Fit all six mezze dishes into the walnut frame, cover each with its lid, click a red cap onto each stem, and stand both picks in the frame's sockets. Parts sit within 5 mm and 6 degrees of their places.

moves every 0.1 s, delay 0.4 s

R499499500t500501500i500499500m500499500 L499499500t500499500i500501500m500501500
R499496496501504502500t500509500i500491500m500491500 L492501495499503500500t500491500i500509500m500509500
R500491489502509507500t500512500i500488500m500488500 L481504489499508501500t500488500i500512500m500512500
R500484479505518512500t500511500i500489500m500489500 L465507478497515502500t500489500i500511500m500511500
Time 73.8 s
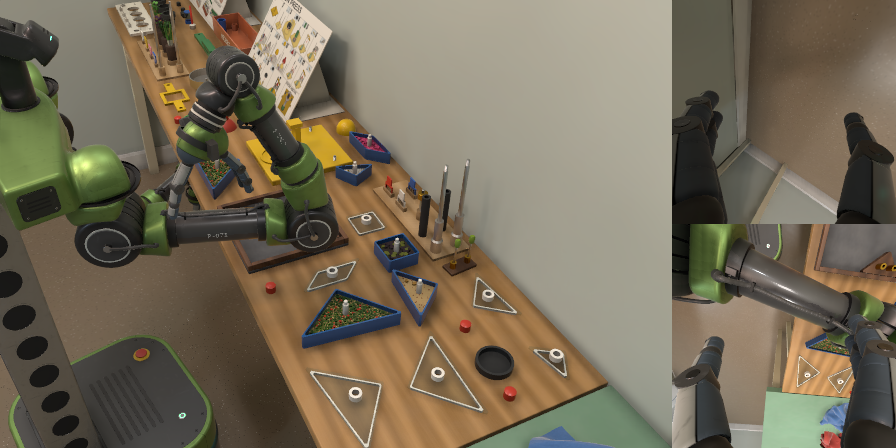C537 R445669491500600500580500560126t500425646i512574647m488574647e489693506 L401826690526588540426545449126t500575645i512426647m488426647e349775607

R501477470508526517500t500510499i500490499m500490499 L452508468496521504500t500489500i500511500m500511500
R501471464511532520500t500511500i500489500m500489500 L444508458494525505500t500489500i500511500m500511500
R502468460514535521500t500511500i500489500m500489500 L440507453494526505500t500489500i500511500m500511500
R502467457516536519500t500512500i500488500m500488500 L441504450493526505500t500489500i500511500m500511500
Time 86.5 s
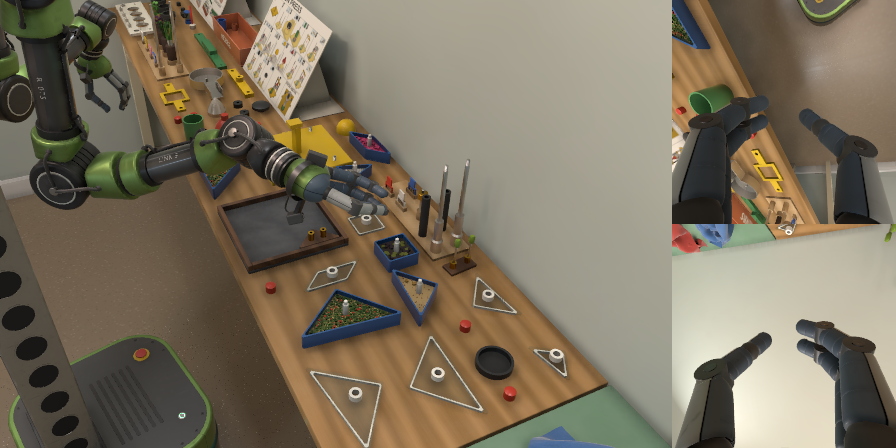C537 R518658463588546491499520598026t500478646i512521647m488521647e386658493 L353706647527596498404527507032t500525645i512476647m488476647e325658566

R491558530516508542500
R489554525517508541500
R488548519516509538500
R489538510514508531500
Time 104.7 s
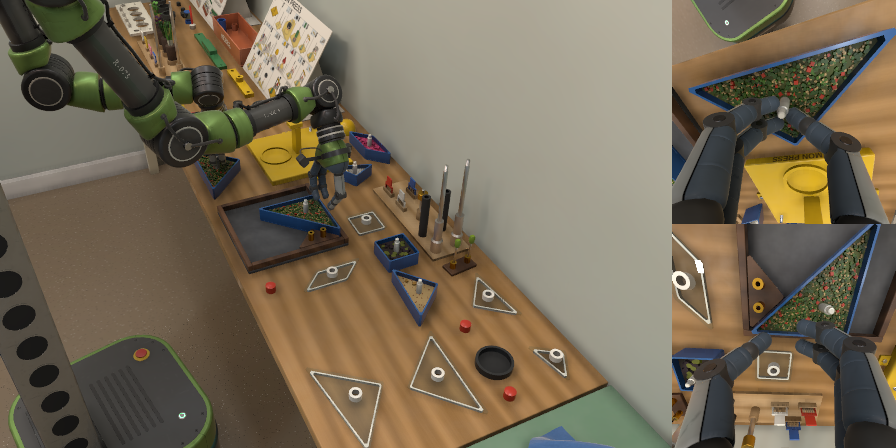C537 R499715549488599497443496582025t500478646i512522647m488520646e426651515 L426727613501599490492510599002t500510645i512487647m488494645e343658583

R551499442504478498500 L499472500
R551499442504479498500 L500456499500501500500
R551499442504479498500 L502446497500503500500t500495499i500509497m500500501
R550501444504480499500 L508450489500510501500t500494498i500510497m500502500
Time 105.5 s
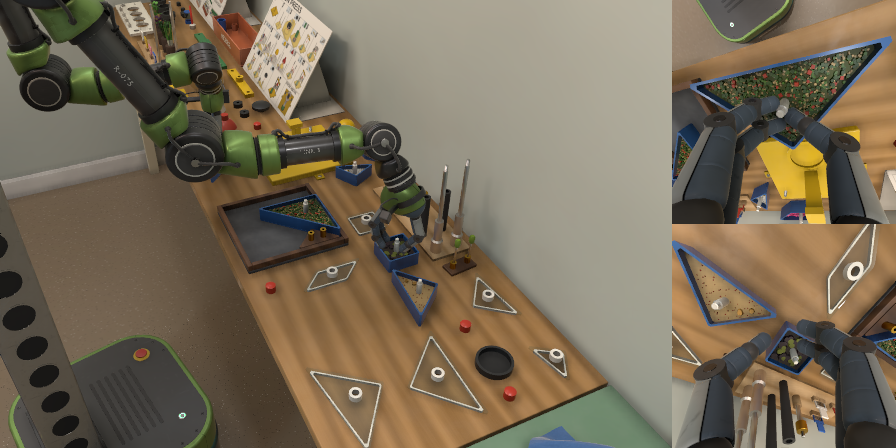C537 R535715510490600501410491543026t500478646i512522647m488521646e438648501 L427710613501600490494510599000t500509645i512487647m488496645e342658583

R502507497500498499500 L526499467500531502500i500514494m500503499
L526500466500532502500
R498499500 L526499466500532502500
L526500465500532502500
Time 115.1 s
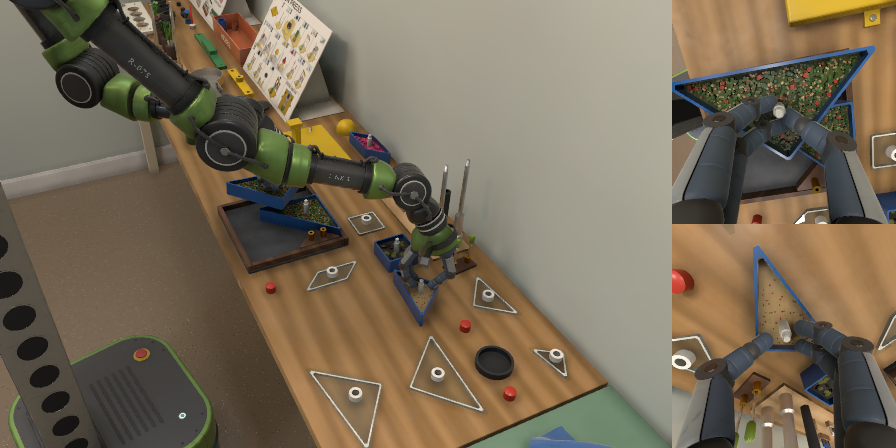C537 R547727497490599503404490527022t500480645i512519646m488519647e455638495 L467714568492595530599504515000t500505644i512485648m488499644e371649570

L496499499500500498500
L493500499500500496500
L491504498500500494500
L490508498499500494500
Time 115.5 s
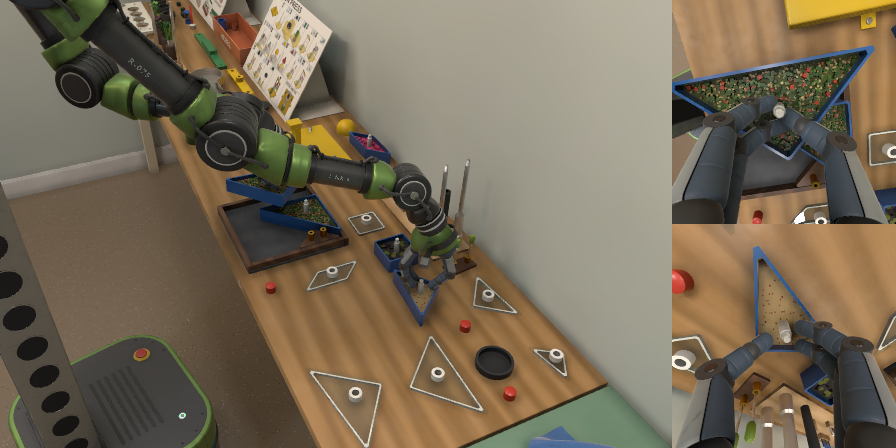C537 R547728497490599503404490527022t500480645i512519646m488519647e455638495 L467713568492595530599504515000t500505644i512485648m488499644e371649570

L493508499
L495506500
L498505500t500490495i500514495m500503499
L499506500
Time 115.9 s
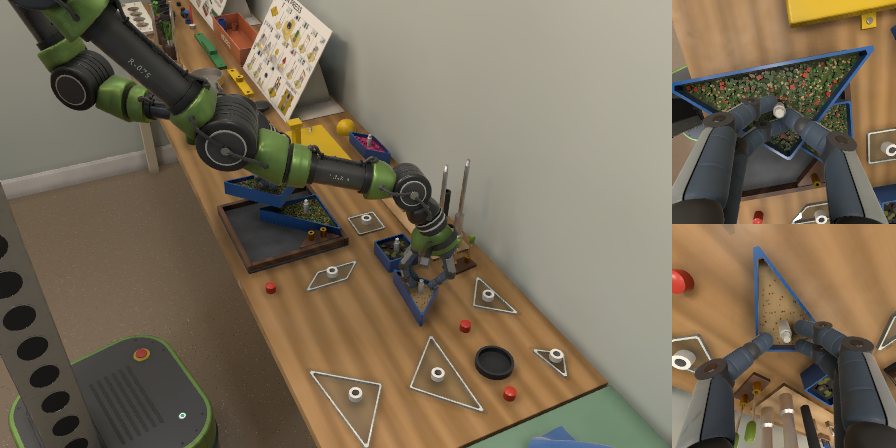C537 R547727497490599503404490527022t500480645i512519646m488519647e455638495 L465715568497595530599498515000t500505644i512485648m488499644e366651570

L499511500
L498514500
L498517500
L498520500
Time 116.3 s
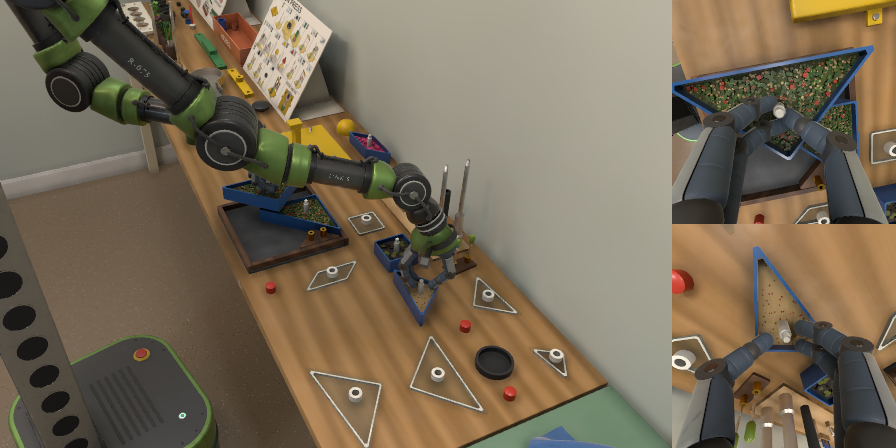C537 R547728497490599503404490527022t500480645i512519646m488519647e455638495 L464717568498596529599497515000t500505644i512484648m488499644e365652571

L498524502500500500500t500491496i500516494
L498527504
L497529505
L497530504
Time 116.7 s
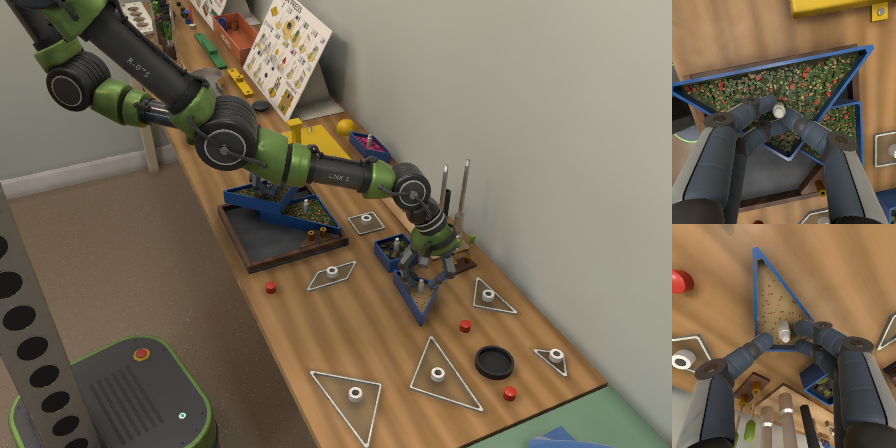C537 R546727497490599503404490527022t500480645i512519646m488519647e455638495 L465720567499596530599496515000t500504643i512484648m488500642e366651570

L503501501500500501500
L503501501
L504502501
hold
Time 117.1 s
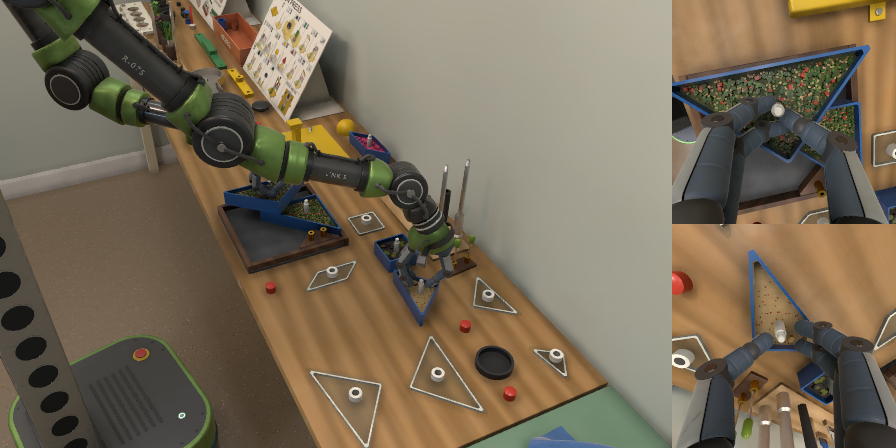C537 R546726497491600503404490527022t500480645i512519646m488519647e455637496 L465720568501596530599495515000t500503642i512483648m488500640e367650570

Li500516494
hold
L495502501
L496501501500500500500t500491496
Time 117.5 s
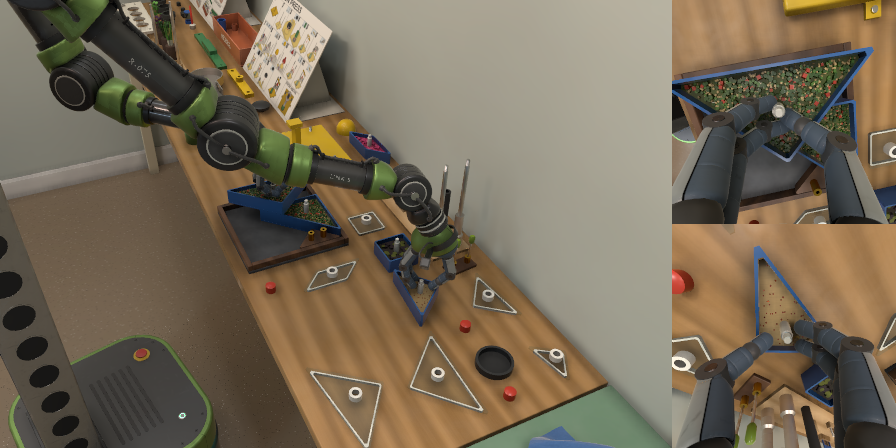C537 R547728497490599503404489527022t500480645i512519646m488519647e455638495 L467720568500596529599496514000t500504643i512484648m488500642e367651570

R499500500 Lt500492495
L497495501t500491495
L496483501500499500500
L494471505500495500500
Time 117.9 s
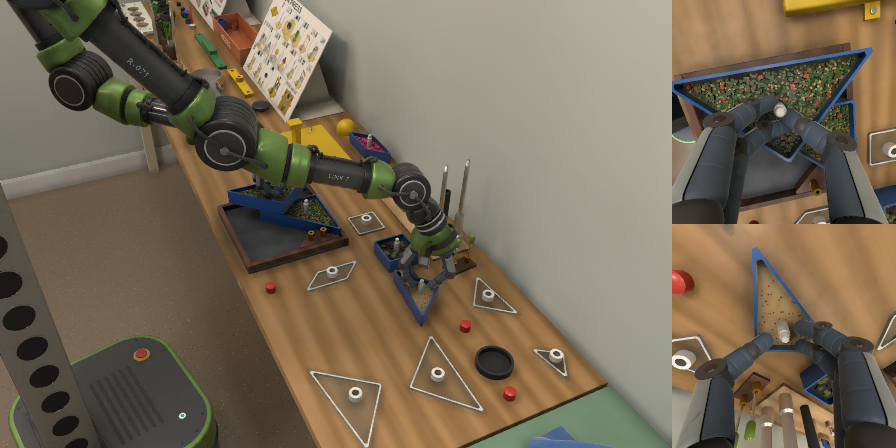C537 R547727497490599503404490527022t500480645i512519646m488519647e455638495 L467720568500596529599495514000t500505644i512485648m488501642e367651570

L489465512501488500500
L482471520501480501500
L476482527501474501500
L473491531501469501500
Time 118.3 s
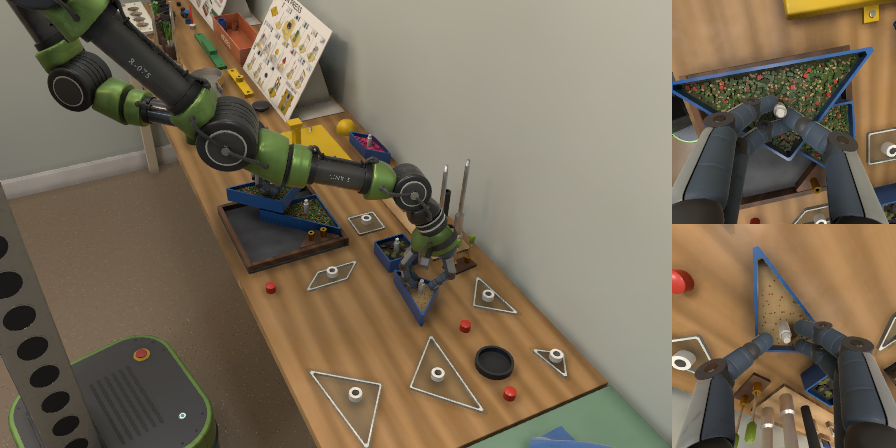C537 R547728497490599503404490527022t500480645i512519646m488519647e455638495 L466715568500596529599495516000t500506644i512485648m488500643e365652571

L471497533501467501500
L471498533502467501500
L470499534502467501500
L470499534501467501500
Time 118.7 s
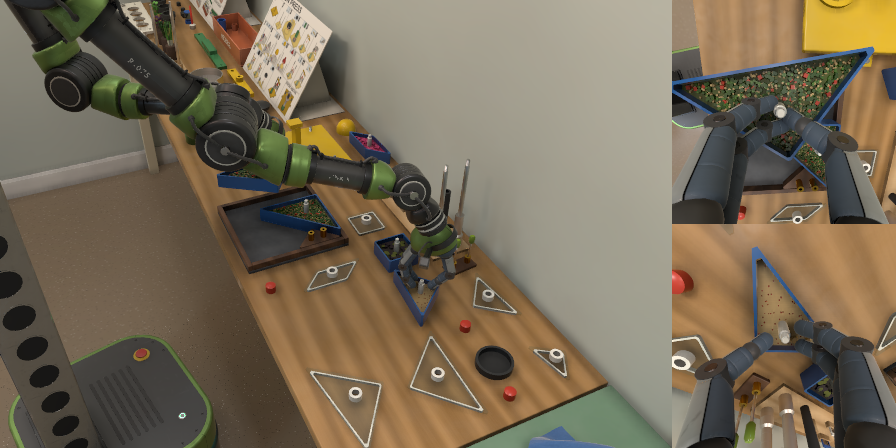C537 R547728497490599503404490527022t500480645i512519646m488519647e455638495 L459708576491596528591496542000t500506644i512485648m488500643e363652572

L470500534501466502500
L470500534501466502500
L470500534501466502500
L470500535501467502500
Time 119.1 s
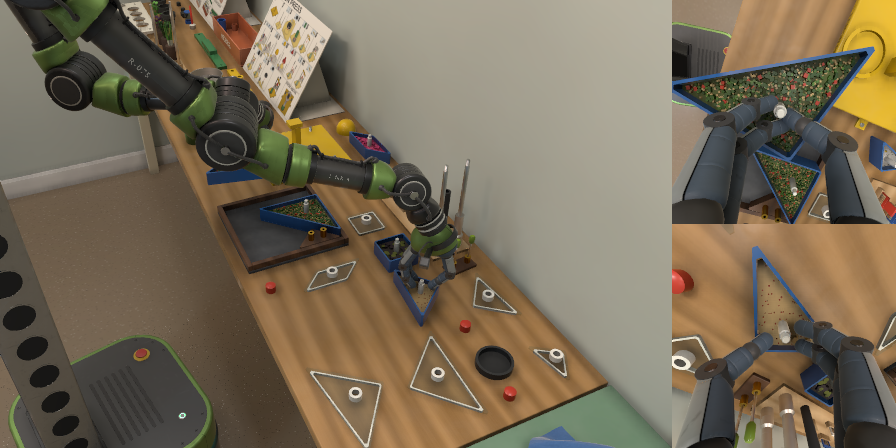C537 R547728497490599503404490527022t500480645i512519646m488519647e455638495 L450708586482595525571495570000t500506644i512485648m488500643e362653574

L470499535500467502500
L470501534500467502500
L471503533500468501500
L473512530500471501500
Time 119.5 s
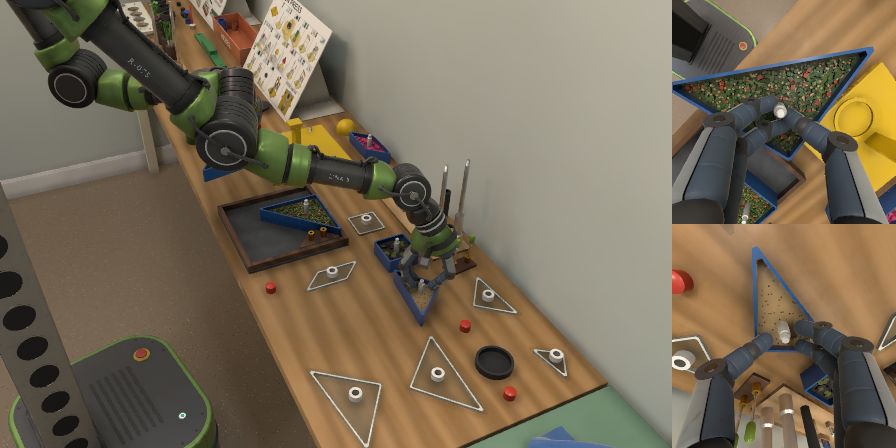C537 R547728497490599503404490527022t500480645i512519646m488519647e455638495 L439708599471595514533496594000t500506644i512485648m488500643e362653579

L479527523500478501500
L486539515500485501500
L493543507
L497538503
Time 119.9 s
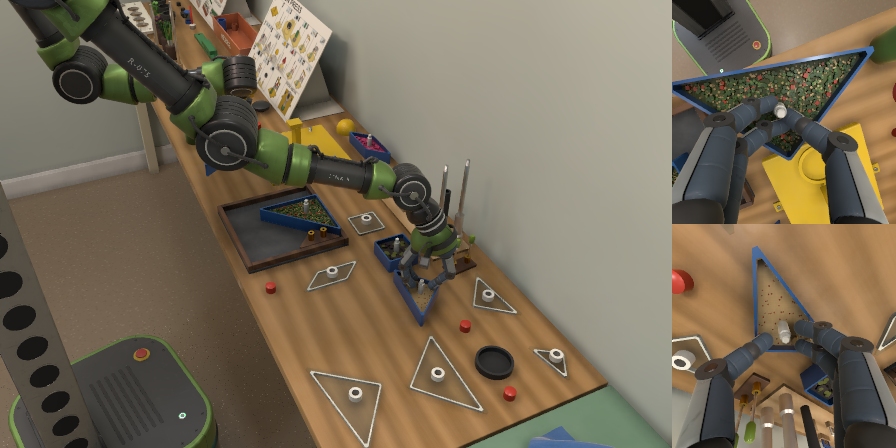C537 R547728497490599503404490527022t500480645i512519646m488519647e455638495 L429710611467594502495497600000t500506644i512485648m488500643e362653583

L498527500
L498519500
L498514500
L499510500
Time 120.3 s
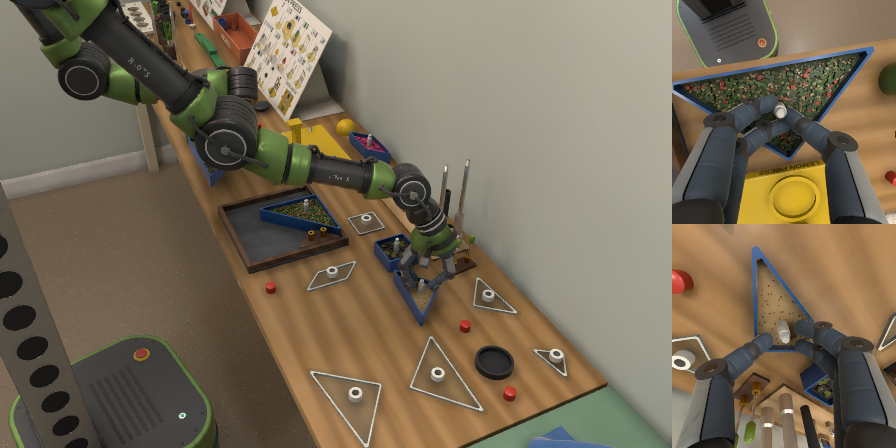C537 R547728497490599503404490527022t500480645i512519646m488519647e455638495 L426724614466594497482497598000t500506644i512485648m488500643e364652586

L499505500
hold
Li500514495
hold
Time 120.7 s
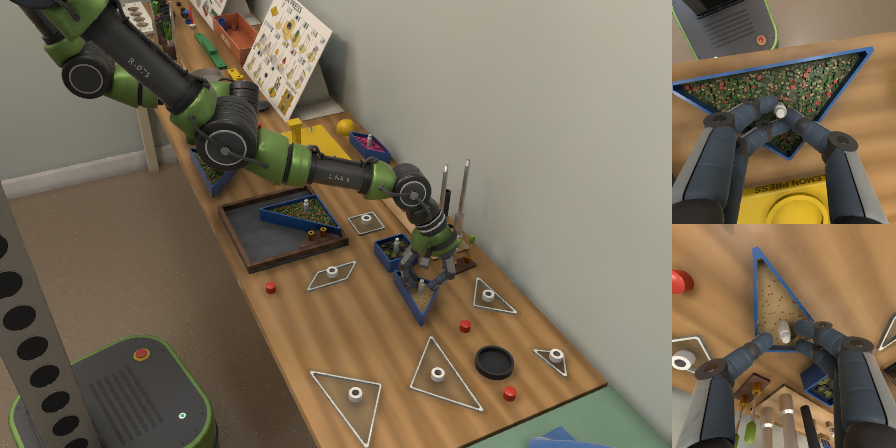C537 R547728497490599503404490527022t500480645i512519646m488519647e455638495 L426730614466594497482497598000t500506644i512485648m488501643e366651586

hold
L499499500
hold
hold
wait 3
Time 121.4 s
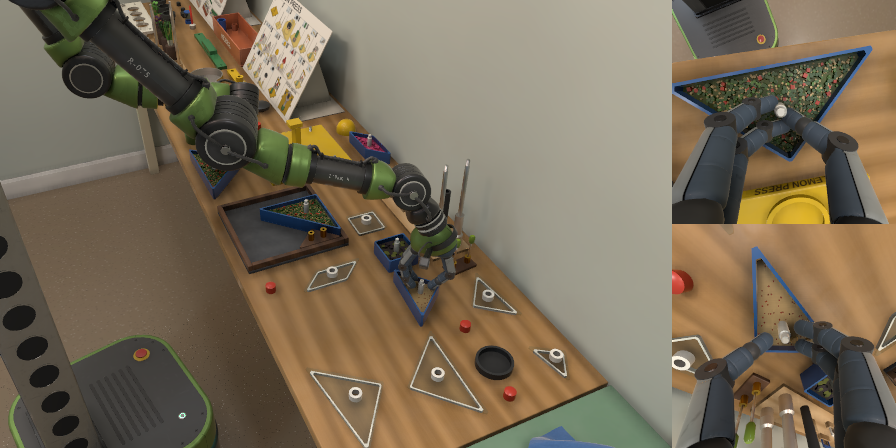C537 R547728497490599503404490527022t500480645i512519646m488519647e455638495 L426730614466594497482496598000t500506644i512485648m488501642e366651586

hold
Lt500491495
Lt500492495
Lt500491495
Lt500492495m500499500
Lt500491496
Rt500498500i500502500m500502499 Lt500493496i500512495
R498488501 L499500501t500498499i500505499
R497475501500502500500 L498501501t500503500i500499500m500498500
R495467501500510500500m500501500 Lt500504500i500498500m500496501
R493466502500521500500 Lt500505500i500497500m500495501
R491475502500530500500 L498491500t500506500i500496499m500493501
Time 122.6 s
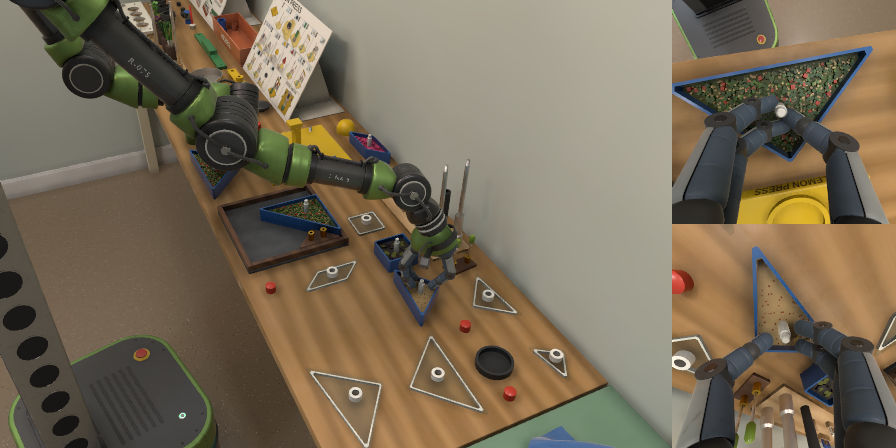C537 R547728497490599503404490527023t500479645i512520646m488519647e454639495 L426730614466594497482497598000t500506643i512486648m488500642e366651586

R490484503500536500500 L499477500t500512502i500491499m500481504
R490493502500539500500 L502463495500502498500t500514502m500478504
R490497502500541500500 L504456488500504496500i500495499m500483503
R491498501500541500500 L511464472499510491500
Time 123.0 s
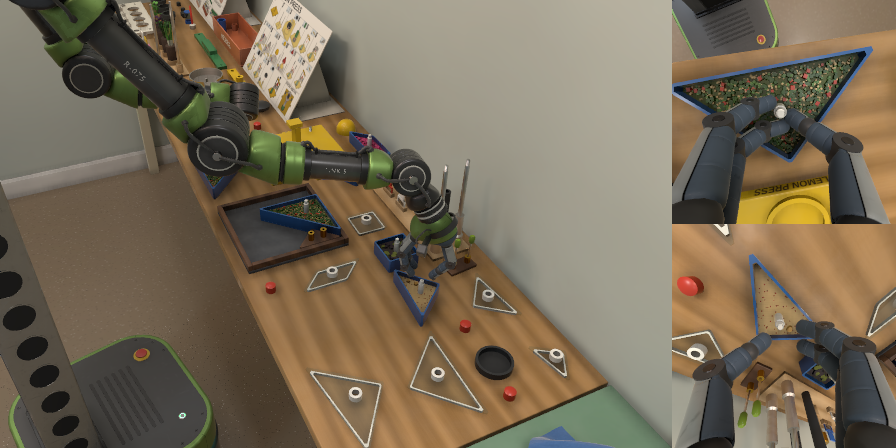C537 R546719497491599504407490536026t500478645i512521646m488521646e450642496 L426730614466594497483497598001t500510643i512483648m488499641e366651586

R491498502500541500500 L520477456498516486500m500496501
R491498502500541500500 L527492443497521482500
R492498502500541500500 L530500438496523480500
R492499501500541501500 L527511445495520482500m500501500
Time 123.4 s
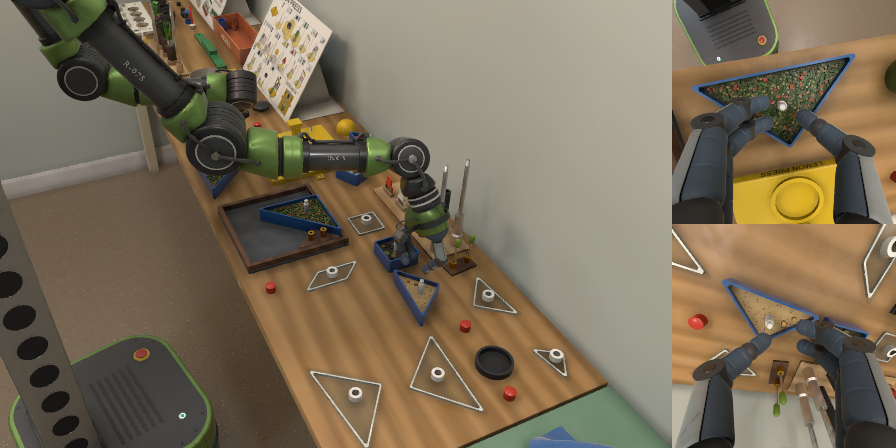C537 R543715498494599509437490577026t500478645i512521646m488521646e450642498 L427718612469595498485497599030t500524645i512476647m488478646e361654584

R493499501501540501500 L521522456495516486500m500501500
R494499502501540501500 L512530473496510491500
R494499502500541500500 L505532486
R494498502500541500500 L501524495
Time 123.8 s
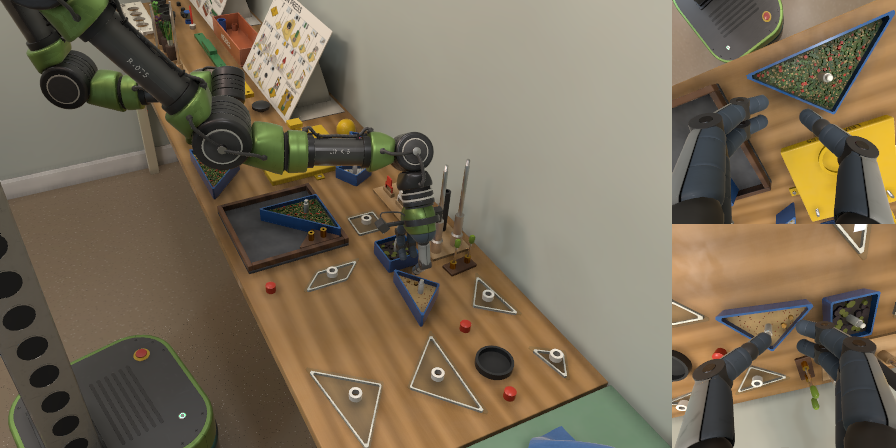C537 R540715499500599511481489598026t500478645i512521646m488521646e453639499 L437715593489599500509501600033t500525645i512476647m488475646e354656579

R494498501500541500500
R494498500501540501500
R495498500501540501500
R496498500501540501500
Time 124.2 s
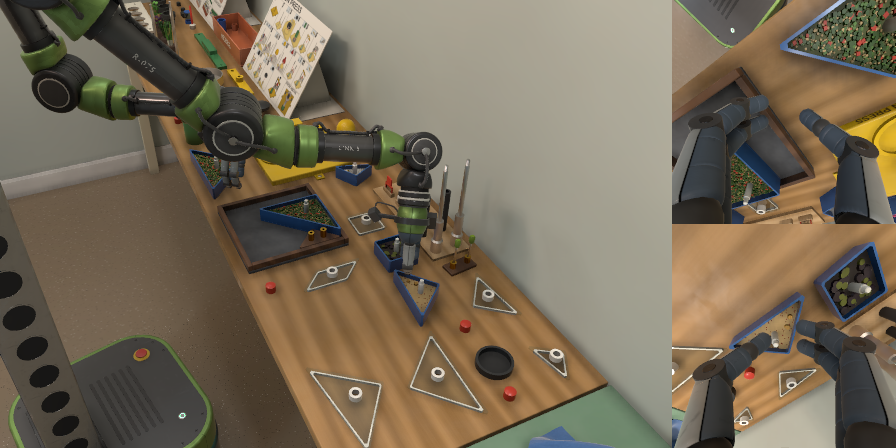C537 R539715499505599510529489595026t500478645i512521646m488521646e458635500 L442725584499600497521503598032t500525645i512476647m488476646e354656577

R497498501500541500500
R497499501500541500500
R497498500500541500500
R497498500501541500500
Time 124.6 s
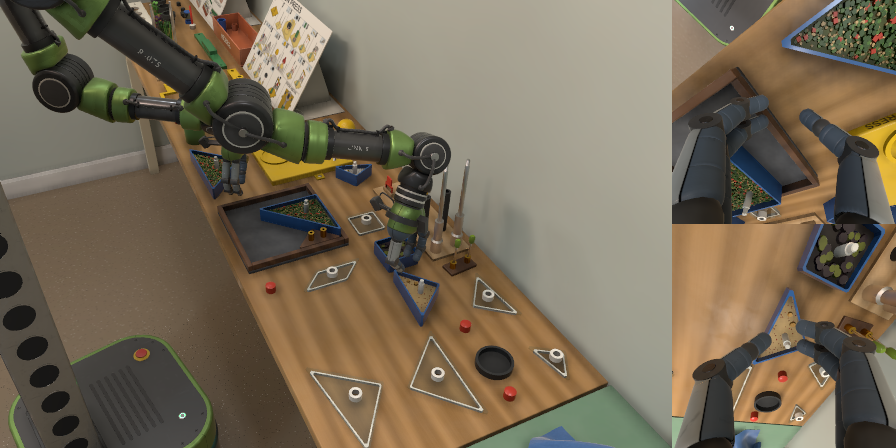C537 R537715499508599508566488575026t500478645i512521646m488521646e462632499 L442727584499600497521503598032t500525645i512476647m488476646e354656577

R498498500501540500500
R498498500501540500500
R499498500501540500500
R499498499501541500500
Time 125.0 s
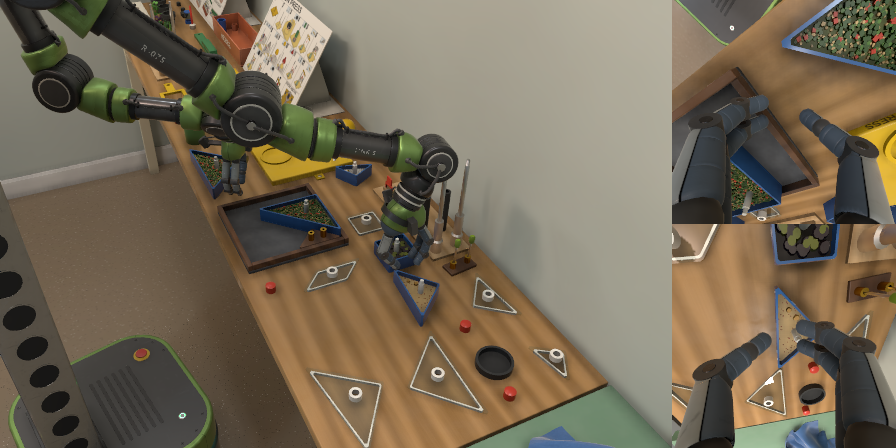C537 R537715500511599502595488529026t500478645i512521646m488521646e466627497 L442727584499600497521503598032t500525645i512476647m488476646e354656577

R500499500501541500500
R500499499501541500500
R501498499501541500500
R501498499501541500500
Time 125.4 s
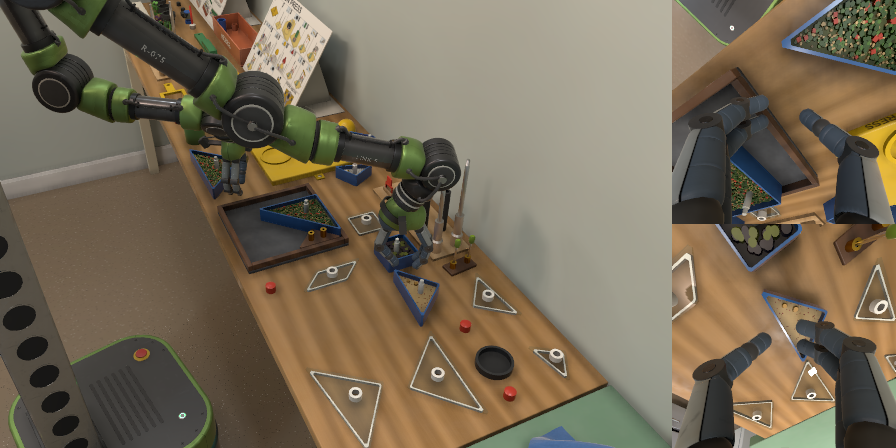C537 R537715500512599498599488488026t500478645i512521646m488521646e467627495 L442727584499600497521503598032t500525645i512476647m488476646e354656577

R502498500501540500500
R503498499501540500500
R503499499501540500500
R503499499501541499500
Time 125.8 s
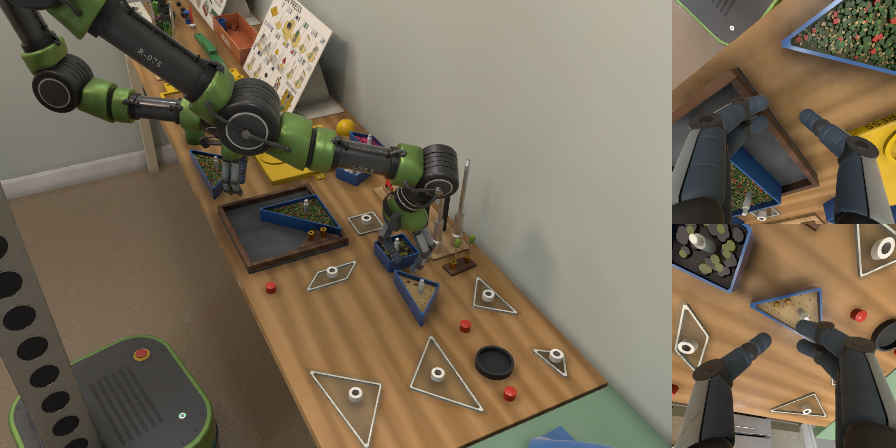C537 R538715499509599493577488437026t500478645i512521646m488521646e464630492 L442727584499600497521503598032t500525645i512476647m488476646e354656577

R503499499501541499500
R504499499500541499500
R505498498500540500500
R506498498500540500500
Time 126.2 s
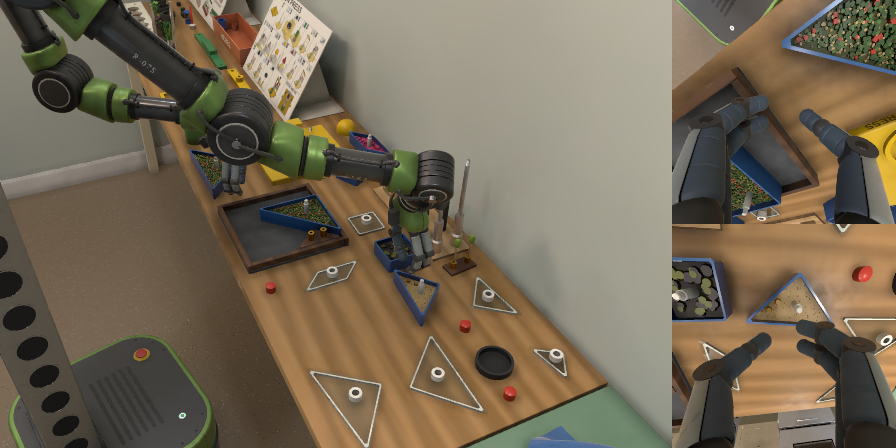C537 R540715499504599490539489409026t500478645i512521646m488521646e460634490 L442727584499600497521503598032t500525645i512476647m488476646e354656577

R506499498501541499500
R506499498501541499500
R506500498501541499500
R507502498500539499500
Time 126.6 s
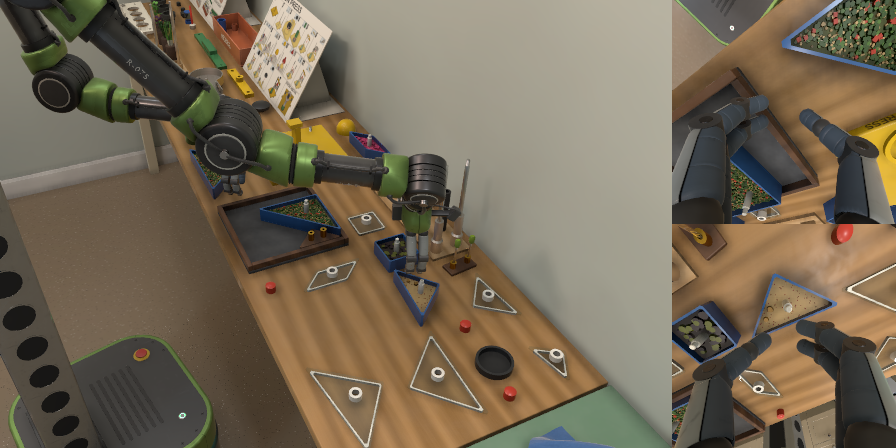C537 R541715498499599489492489401026t500478645i512521646m488521646e455638490 L442727584499600497521503598032t500525645i512476647m488476646e354656577

R507505498500538499500
R506511499500532499500
R504516499500524500500
R502514500500514500500
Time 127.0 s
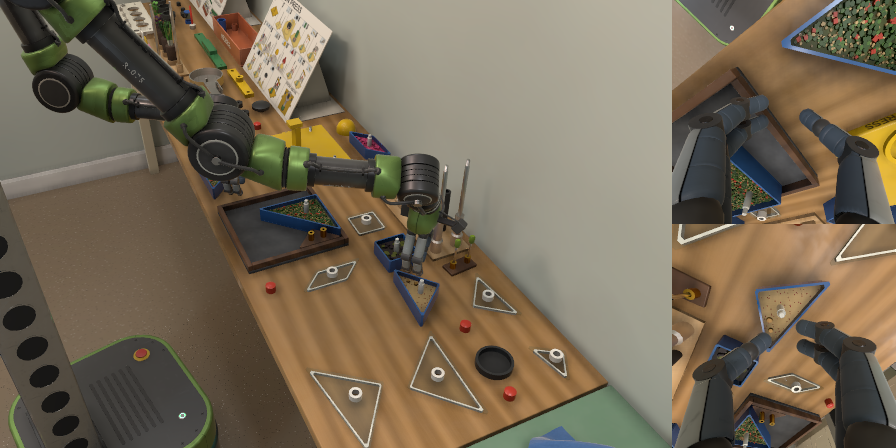C537 R544715497495599491446490417026t500478645i512521646m488521646e452640490 L442727584499600497521503598032t500525645i512476647m488476646e354656577

hold
R499501500
hold
hold
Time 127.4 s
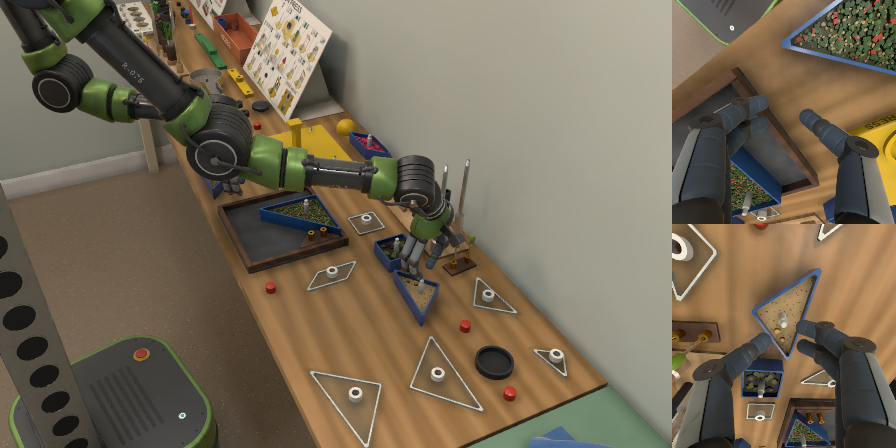C537 R546719497492599494421490439026t500478645i512521646m488521646e452640491 L442727584499600497521503598032t500525645i512476647m488476646e354656577

hold
hold
R498498500
R496497500
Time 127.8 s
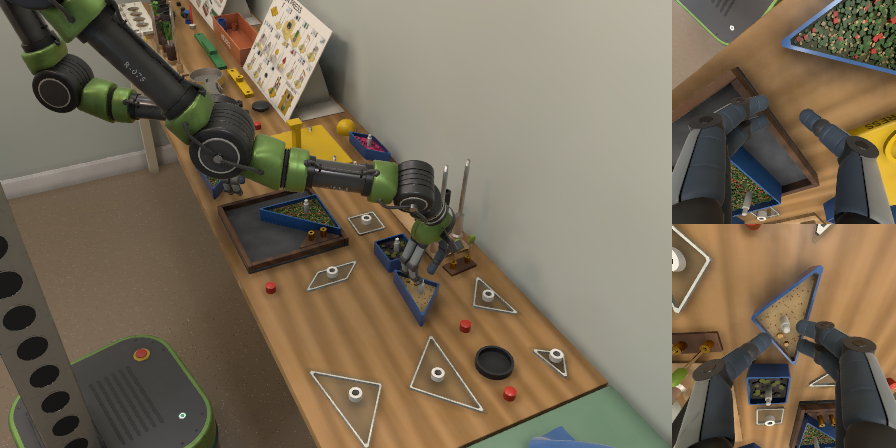C537 R547721497492599494418490444026t500478645i512521646m488521646e453640491 L442727584499600497521503598032t500525645i512476647m488476646e354656577

hold
hold
R498498500
hold
hold
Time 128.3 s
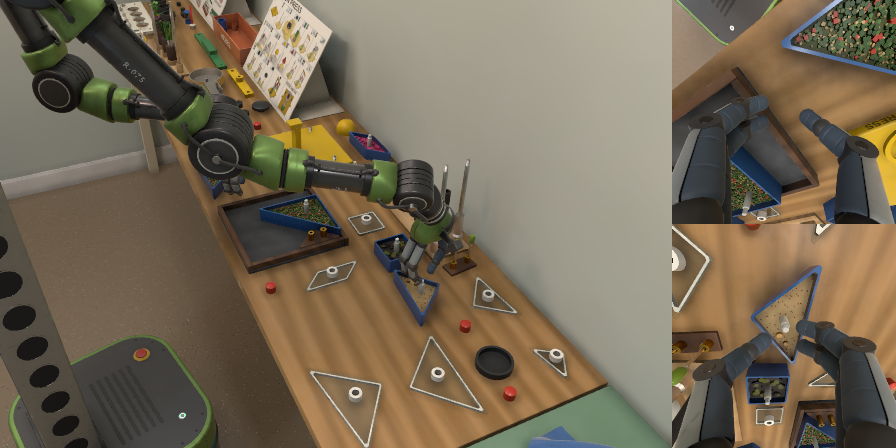C537 R546721497492599494418490444026t500478645i512521646m488521646e452640491 L442727584499600497521503598032t500525645i512476647m488476646e354656577

R498506500500501500500t500504500i500496500m500496500
R498513501
R498517501t500504500i500496500m500496500
R499515501t500504500i500496500m500496500
R499509500t500504500i500496500m500496500
Rt500504500i500496500m500496500
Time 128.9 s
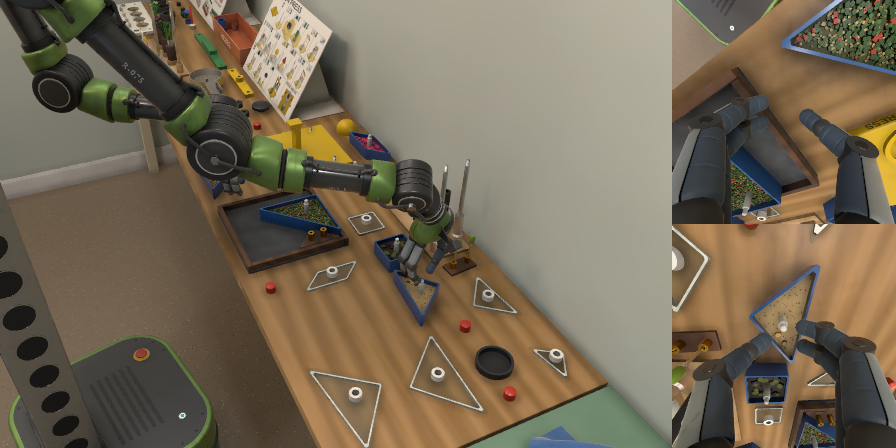C537 R546722497492599494418490444023t500479645i512519646m488519646e453640491 L442727584499600497521503598032t500525645i512476647m488476646e354656577

Rt500504500i500496500m500496500
Rt500504500i500496500m500496500
Rt500504500i500495500m500496500
Rt500504500i500498500m500496500
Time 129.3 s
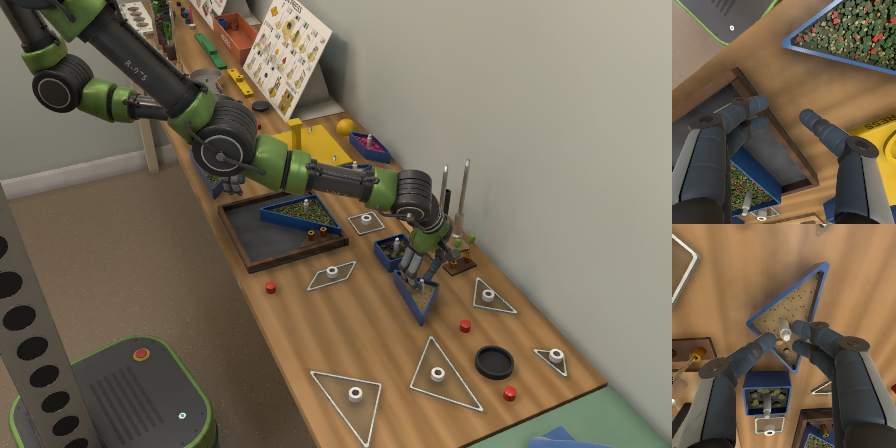C537 R546727497492599494418490444013t500484645i512515646m488515646e455638491 L442727584499600497521503598032t500525645i512476647m488476646e354656577

Rt500499500i500501500m500496500
Rm500496500
Rm500495500
R499497500t500506498i500495498m500498499
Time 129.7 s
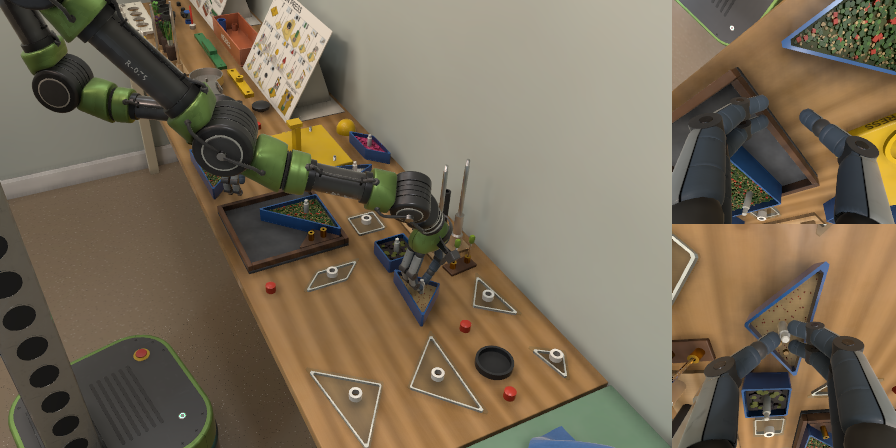C537 R546727497492599494417490444006t500488645i512512647m488510646e455638491 L442727584499600497521503598032t500525645i512476647m488476646e354656577

R499494500t500511496i500491497m500496497
R499490500t500512495i500490496m500495496
R498481500i500489496m500496498
R497471500t500508497
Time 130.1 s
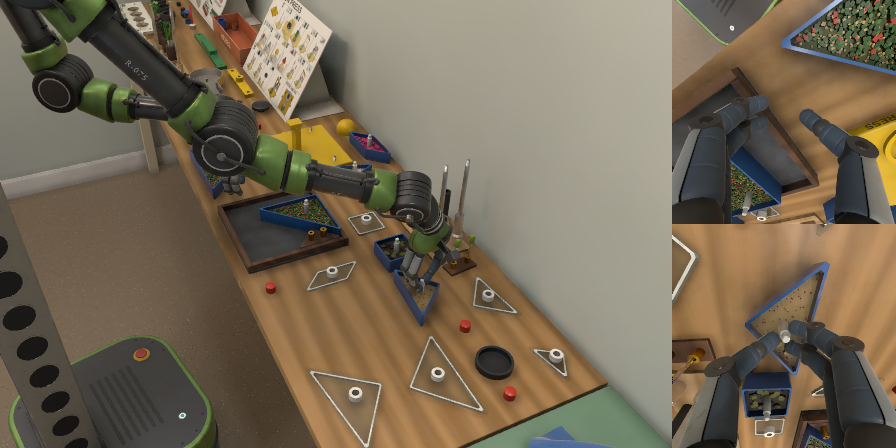C537 R546727497492599494417490444005t500487645i512513647m488506646e455638491 L442727584499600497521503598032t500525645i512476647m488476646e354656577

R498456500500498500500t500508497i500487495
R498447500501494499500m500497499
R499454500502486498500t500509496
R499471499503479497500
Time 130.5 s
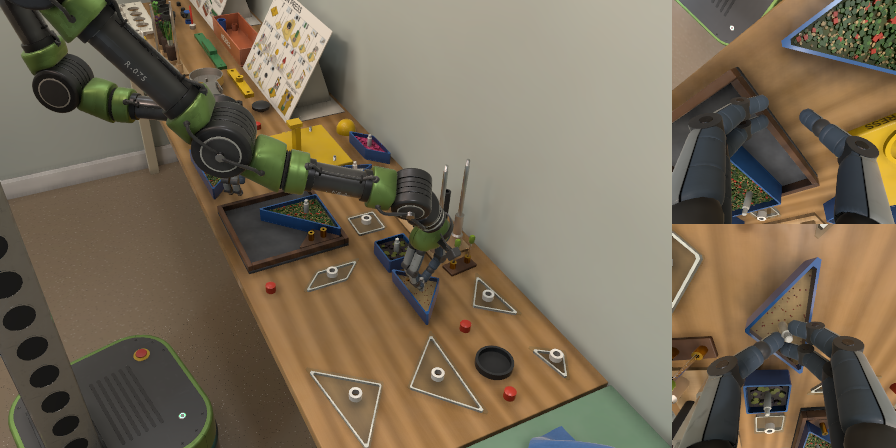C537 R546723497492599494417490444000t500492644i512513647m488502644e452640491 L442727584499600497521503598032t500525645i512476647m488476646e354656577

R500498499503478497500
R501518499503480497500
R500529499502487498500
R500528500
